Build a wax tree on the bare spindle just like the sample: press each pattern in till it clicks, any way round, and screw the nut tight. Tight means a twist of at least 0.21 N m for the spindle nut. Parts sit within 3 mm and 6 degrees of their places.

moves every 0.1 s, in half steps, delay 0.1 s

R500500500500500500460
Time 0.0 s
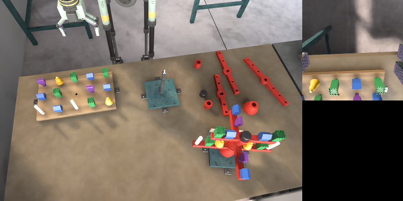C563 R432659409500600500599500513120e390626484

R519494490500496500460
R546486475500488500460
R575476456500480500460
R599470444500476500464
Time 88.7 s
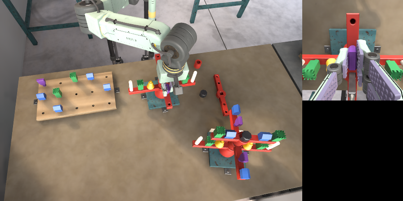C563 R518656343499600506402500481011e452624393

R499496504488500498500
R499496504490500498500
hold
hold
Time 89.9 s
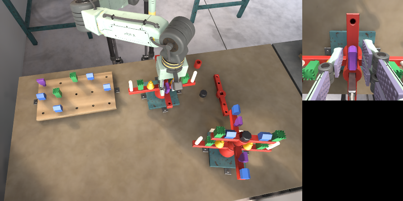C563 R517655343500600500402500481029e449623394

R497444501500502500500
R481420504500508500500e509458516
R456412509500516500500e495452524
R420432514500528500500e457464535
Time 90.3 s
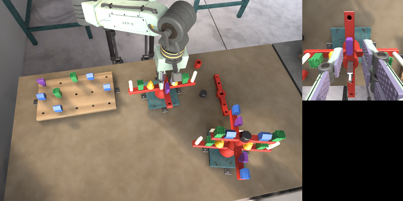C563 R515642344500600500401500485029e451618396

R390460518500538500500e426480542
R377490519500544500500e409494547
R374508520500546500500e405504551
R372520520502546501500e406512554
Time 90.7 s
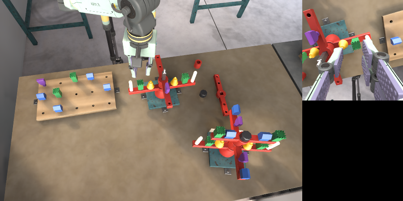C563 R488635348500600499402501518029e432613408

R372524520502546501500e413514559
R372528521502546501500e418514563
R376526523502544501500e429514563
R372526521502546501500e434514565
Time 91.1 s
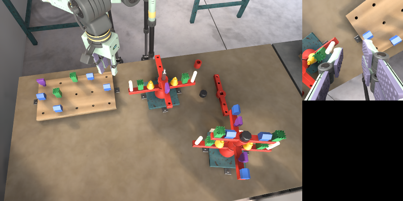C563 R464640352500600500411500546029e418616417

R374524520500544500500e443514564
R377524519500544500500e451516560
R376524521501544503500e458514559
R374526520501544503500e463514557
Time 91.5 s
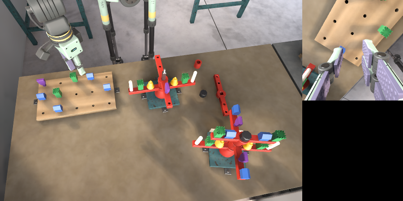C563 R434646357500600500435501576029e403620435

R374528520502544501500e467514554
R376534521500544500500e470516551
R383542519499542502500e473524543
R390560518499540502500e474532539
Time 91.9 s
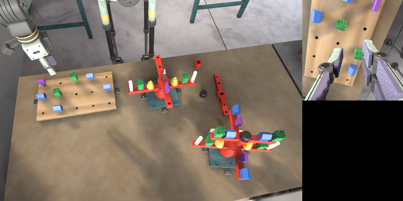C563 R407653362500600500463500593029e396624446

R406574515500534500500e476536536
R431592512500524500500e477544527
R464594505499512502500e480546518
R487584501501506503500e486540514
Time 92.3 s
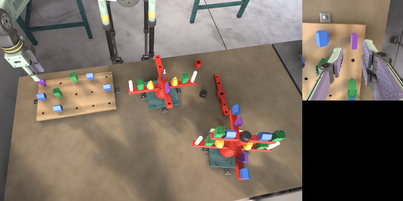C563 R392672364501600500481500598029e391633452

R497560501
R500532500
R500510500
hold
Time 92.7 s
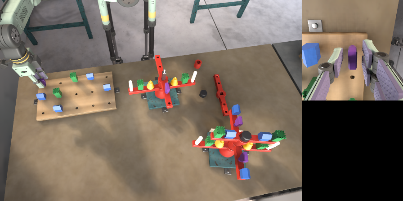C563 R391680364500600500482500598029e390637452

hold
R500500500500500500471
hold
hold
hold
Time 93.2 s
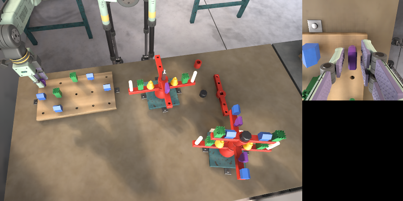C563 R391680364500600500482500598018e389637452

hold
hold
R501494498
R503472499
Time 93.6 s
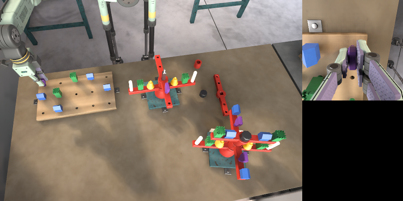C563 R391680364500600500482500598011e390637452

R510446502500496500500
R542424503498484499500e511460494
R575418505498472499500e514454491
R605432506500462500500e515464484
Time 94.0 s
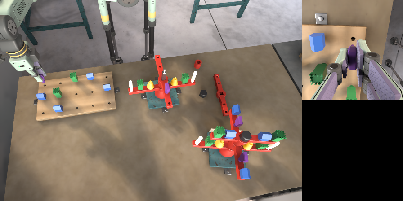C563 R398667365500600499474501597011e392630451

R622452506503454499500e515476478
R632468508503450499500e516484470
R636478509501450498500e516490463
R636482509501450498500e519492456
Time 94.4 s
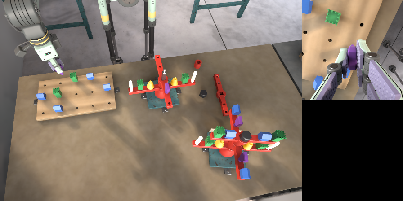C563 R424657366499600500443500582011e395626446

R636482507501448498500e526488448
R638484508501448498500e532488439
R636484509501450498500e538488435
R636484509501450498500e545486432
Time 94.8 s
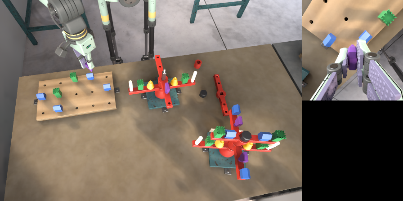C563 R453654368499600500417500556011e402623433

R638484508501448498500e556484427
R635484507500448500500e563486426
R634486509500450500500e571484427
R638486508501450498500e580486426
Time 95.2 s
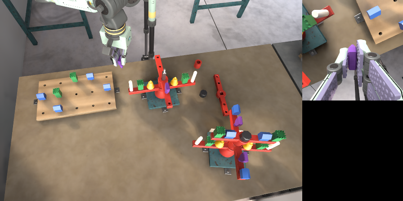C563 R482650370499600500402499520011e416619417

R630490507499452497500e582490433
R613498507499458497500e575496443
R586504505501468498500e558500460
R546504503501482498500
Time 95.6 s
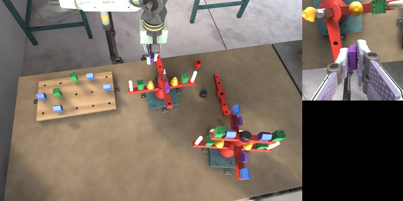C563 R508649372499600500401499487011e432617405

hold
hold
R498500499
R501502498
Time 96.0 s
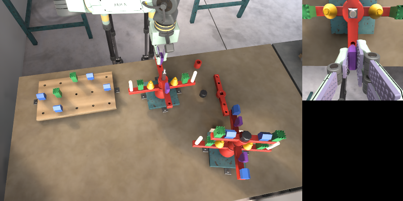C563 R512649372500600500402500482011e433617404

R501512498
R498522499
R498528499
R499526502496500499500
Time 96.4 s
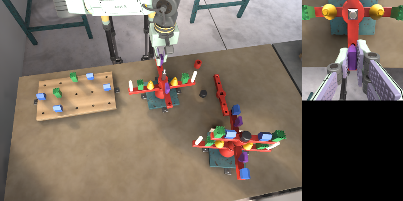C563 R512652372500600500402500482011e432620404

R499526502492500499500
R499524504488500498500
R499520502492500499500e486502508
R501516498
